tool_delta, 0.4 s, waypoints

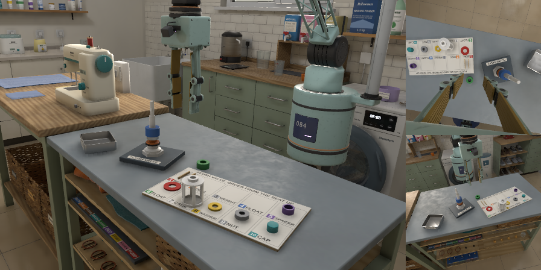R -45 252 997, 1 100 -1, -70 1 71, 65. Camera 477, 1 33 94, 100 -3 0

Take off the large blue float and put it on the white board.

R511637484499500500500
